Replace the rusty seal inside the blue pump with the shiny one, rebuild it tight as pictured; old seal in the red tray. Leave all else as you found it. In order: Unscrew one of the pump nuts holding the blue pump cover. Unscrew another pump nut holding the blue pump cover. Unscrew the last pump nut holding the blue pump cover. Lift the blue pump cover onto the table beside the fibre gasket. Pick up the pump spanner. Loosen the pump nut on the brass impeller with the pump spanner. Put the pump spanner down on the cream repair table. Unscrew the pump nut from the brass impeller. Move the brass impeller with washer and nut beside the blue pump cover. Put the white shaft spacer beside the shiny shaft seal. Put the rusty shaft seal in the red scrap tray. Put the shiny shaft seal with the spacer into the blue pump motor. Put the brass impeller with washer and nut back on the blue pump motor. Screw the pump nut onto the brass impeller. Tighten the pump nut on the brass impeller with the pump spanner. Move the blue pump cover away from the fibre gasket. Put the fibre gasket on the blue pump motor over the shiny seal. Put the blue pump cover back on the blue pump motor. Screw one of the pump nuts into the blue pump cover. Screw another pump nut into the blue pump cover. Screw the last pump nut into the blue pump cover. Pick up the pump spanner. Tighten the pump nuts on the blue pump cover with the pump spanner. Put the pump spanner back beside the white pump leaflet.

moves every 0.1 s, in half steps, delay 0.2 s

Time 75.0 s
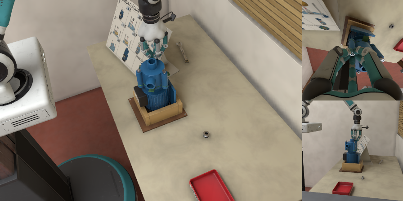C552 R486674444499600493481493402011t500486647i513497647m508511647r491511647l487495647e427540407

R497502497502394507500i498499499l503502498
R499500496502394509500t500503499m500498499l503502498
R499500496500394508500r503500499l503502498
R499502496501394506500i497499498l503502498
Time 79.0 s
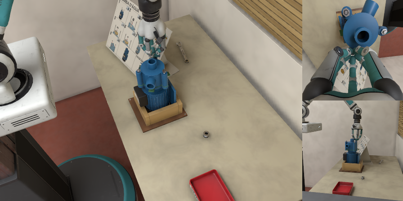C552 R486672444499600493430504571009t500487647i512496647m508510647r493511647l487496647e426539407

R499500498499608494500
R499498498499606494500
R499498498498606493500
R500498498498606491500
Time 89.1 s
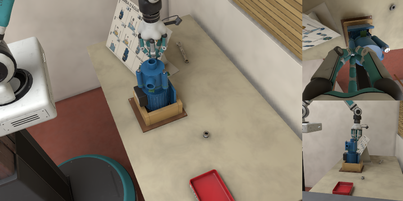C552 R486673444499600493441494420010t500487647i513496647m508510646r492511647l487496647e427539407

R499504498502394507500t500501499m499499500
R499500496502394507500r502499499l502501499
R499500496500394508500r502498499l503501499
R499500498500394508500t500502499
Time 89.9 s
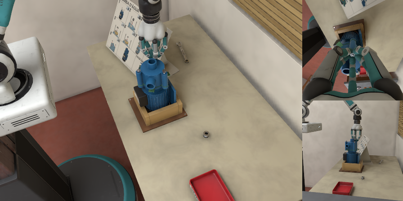C552 R486674444499600493578497437011t500486647i513496647m508511647r492511647l487495648e427540407

R499498498501396506500r502497498
R499498498500394508500i497501499m498498499r502497498
R501498496502394509500t500503498
R501500496502396507500t500504498l504503498
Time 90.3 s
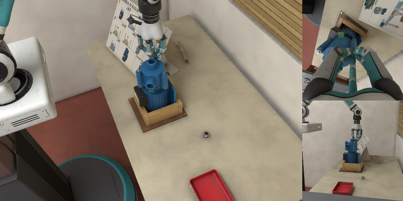C552 R486674444499600493600501509011t500487647i513496647m508511647r492511647l487496647e427540407

R499498498502396507500m498497499l505503497
R499498498501396506500i496500498m498497498
R499498498501396506500t500504498i496500498r503496498
R499498498501396506500l505502497
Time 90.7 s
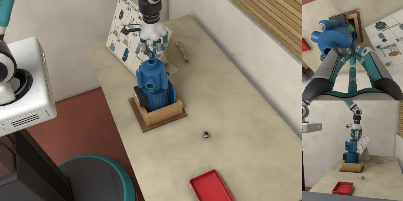C552 R486674444499600494564506577011t500487647i513496647m508511647r492511647l487496647e427540407

R499498498501396506500i496500498
R499498498502394507500
R499498498502394507500t500505498i495500498m498496498
R499498498501396506500t500505498l506502497
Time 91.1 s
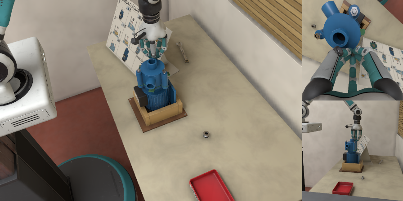C552 R486674444499600493491507599010t500487647i513496647m508511647r493511647l487496647e427540407

R499498498501396506500t500505497l506501496
R499498498500396508500
R499498498500396508500i495501497m497496497
R499498498502396507500r503495498
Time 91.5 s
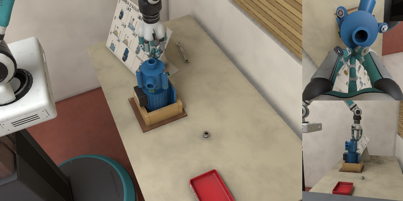C552 R487674444499600493424504564010t500487647i513496647m508511647r493511647l487496647e427539407

R499498498502396507500i494501497l506502497
R499498498501396506500t500506497r503495497
R499498498501404506500
R499498496501442504500
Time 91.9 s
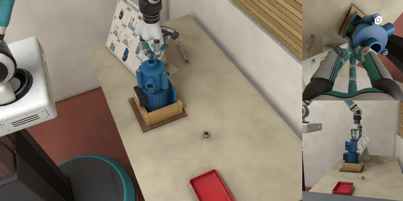C552 R486674444499600493400498493010t500487647i513496647m508511647r493510647l487496646e427540407

Rm497495497
Rl507502497
Rm497495497
R499496498t500506497
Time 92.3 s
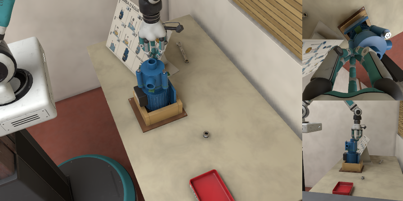C552 R487674444499600493409496459010t500487647i512496647m508511647r492511647l487496647e427540407

R499488498i494500497
R499482498500508498500i492502496m496494496r504494496l508502496
R499484498501546496500t500510494i486505491m492489492r509488491l514504491
R497494495499584494500t500506497i489504494m494492495r507491494l510503494
R499498498499602494500t500506496i489504493m494491494r507491493l510503493
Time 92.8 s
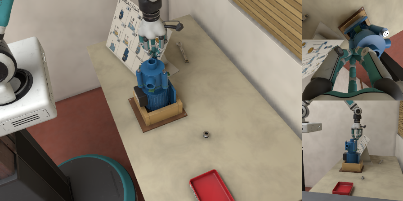C552 R486672444499600493407497465005t500489646i510496646m506509645r494509646l490497646e426539407

R500498498499604494500t500499502i501500502m501501502r499501502l499500502
R500498498499572496500t500503499i494502497m497496497r503495497l505502497
R499498498499530498500t500509495i486505491m492489491r509488491l514505491
Rt500501500i499500500m500500501r500499500l501500500
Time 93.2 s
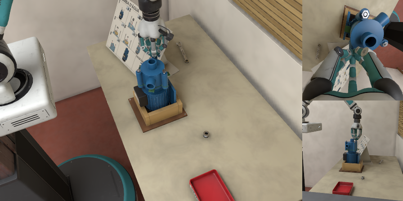C552 R487671444499600493406501535006t500489646i511496647m507509646r493509646l489496646e426538406

Rt500499501
R499498498500500500500
R499498498500506500500m499499500l501500500
R499500496500516498500m499499499r501499499
R499500496501548496500
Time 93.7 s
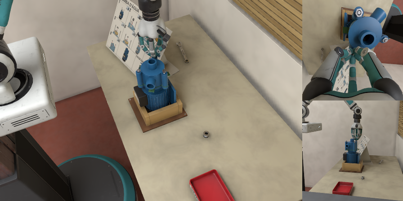C552 R486671444499600493409502541008t500488647i512496648m507510647r493510647l489496647e426539406

R499498498499584494500
R499496498499602494500
R499498498499604494500
R499498498499604494500
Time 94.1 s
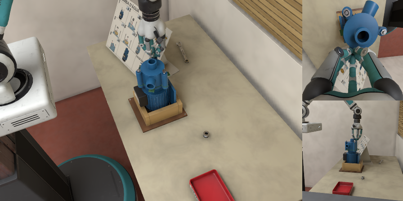C552 R486672444499600493429504570008t500488647i512496648m507510647r493510647l488496647e426539406

R499498498499604494500
R499496498498604491500
R499498496498604491500
R499498498499604494500
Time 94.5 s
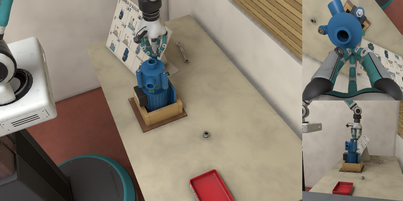C552 R486671444499600493499507600008t500488647i512496648m507510647r493510647l488496647e426539406

R499498498499604494500
R500498498500604492500
R499498498500604492500
R499496498499606494500
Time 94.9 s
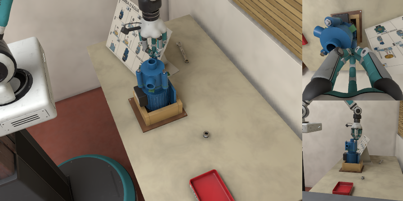C552 R486671444499600493569506572008t500488647i512496648m507510647r493510647l488496647e426539406

R499496496499606494500
R499498496500604492500
R499498498500604492500
R499496498499604494500
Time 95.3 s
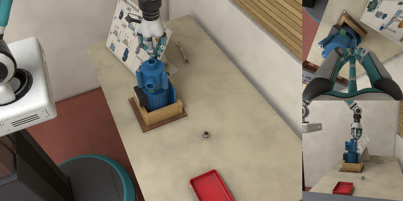C552 R486671444499600493600501502008t500488647i512496648m507510647r493510647l488496647e426538406

R499496498499604494500
R499498498499604494500
R499498498500604492500
R499498498498604491500
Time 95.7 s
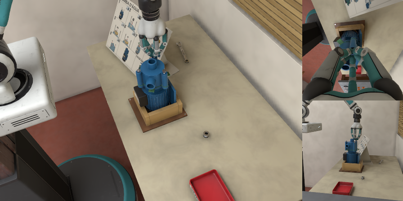C552 R486671444499600493573496431008t500488647i512496648m507510647r493510647l488496647e426538406

R499498498498604493500
R499498498499604494500
R499498498500604492500
R499496498500604492500
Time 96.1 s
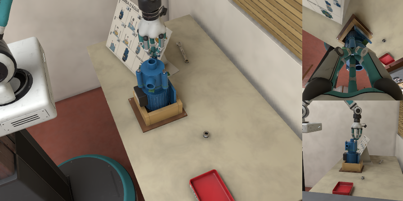C552 R486671444499600493503493400008t500488647i512496648m507510647r493510647l488496647e426538406

R499496498499574494500
R499498496500532498500
hold
R500498498500500500500
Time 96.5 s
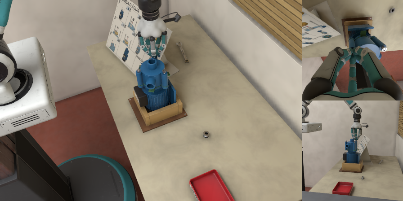C552 R486671444499600493439494421008t500488647i512496648m507510647r493510647l488496647e426538406

hold
R499498498
R499504498
R499512498500498500500
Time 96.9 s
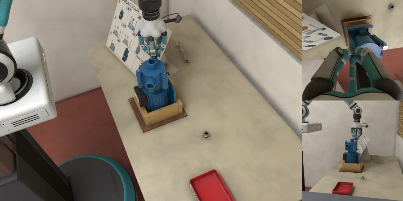C552 R486671444499600493436494423008t500488647i512496648m507510647r493510647l488496647e426538406

R499512498500468502500
R499506496501428504500
R497502495501402506500
R497502495500396508500i498501499l502501499
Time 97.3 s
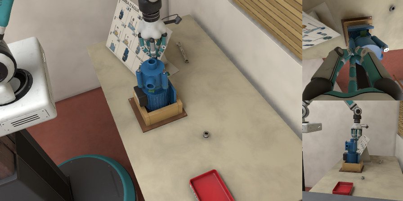C552 R487672445499600493443494418008t500488647i512496648m507510647r493510647l488496647e427539407

R499502496500394508500t500502499
R499502496502394509500i498501498m499498499l502502498
R497502495502394509500r502498499
R497502495501394506500t500503498i497501498m499497499
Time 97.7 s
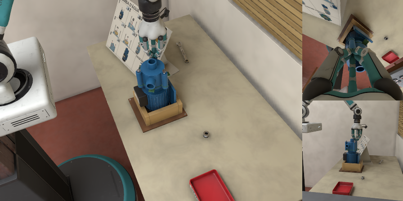C552 R487672445499600493514493401008t500488647i512496648m507510647r493510647l488496647e427539407

R499502496501394506500l503502498
R499502496500394508500r503498499
R499502496502394509500l503503499
R497502495502394509500t500503499i496501498
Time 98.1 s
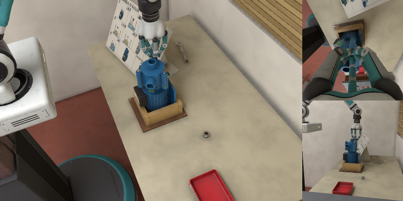C552 R486672444500600493580496440008t500488647i512496647m507510647r493509647l488496647e427539407

R497502495500394508500t500504499m499497499l504502499
R497502497500394508500m499497498l504502498
R499502498501394506500
R499502496502394507500t500503498r503498498
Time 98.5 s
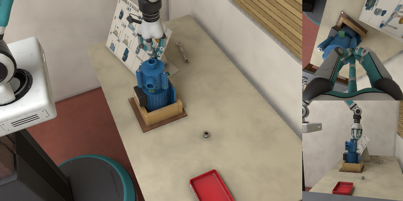C552 R486672444499600493599502513007t500488647i512496647m507510647r493509647l489497647e427539407

R497502495500394508500i498500499m498496498l502501499
R499502498500394508500r503498498l501500499
R497502497500394508500t500502499
R497502495502394507500t500501499
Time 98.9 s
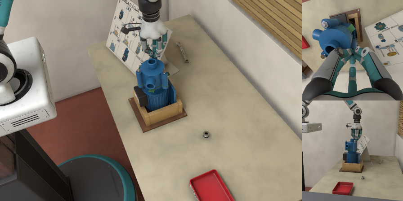C552 R487672444499600493561506579007t500489647i512497647m507510647r493509647l489497647e427539407

R497502495502394507500i499500500l501501500
R497502495500394508500r504498499
R497502495500394508500
R497502495501394506500
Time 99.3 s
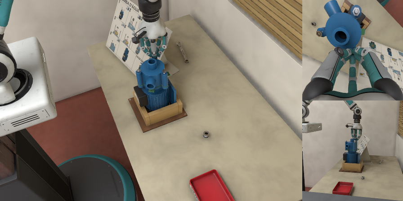C552 R487672444499600494487506599007t500488647i512496647m507509647r493509647l489496647e427539406

R497502495501394506500t500502500m497496498r504498498
R497502495500394508500t500501500l502501499
R497502495500394508500m498498499
R499502496501394506500m499499500
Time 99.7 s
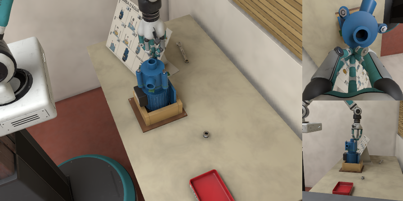C552 R486672445499600493421504561007t500488647i512496647m507509647r493509647l488496648e426539407

R499502496501394506500
R497502495500398508500i498501499m500499499r504498497
R497502495501430506500t500502499i497501499m499499499
R499502496501470502500
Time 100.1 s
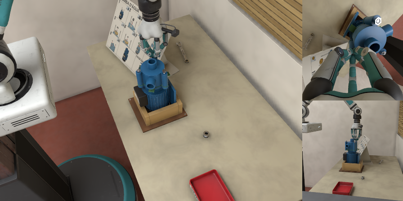C552 R487672445500600493401499488007t500488647i512496647m507510648r493509647l488496648e426539407

Ri498500499m499499499r501499500
Ri498500499
Rr501499500
R497496495l503501498
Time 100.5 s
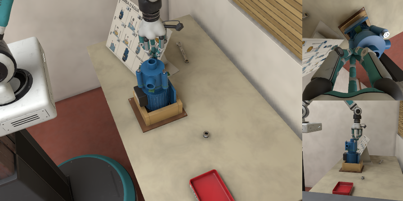C552 R487672444499600493409496458007t500489647i512497647m507510647r493509647l488496648e427539407

R497488495500502500500t500502499i499500499r501499499
R499488496499534498500l502501498
R499492498499576496500t500501499l501500499
R498496500499600494500t500501500r500499500
R499498498500604492500t500501500
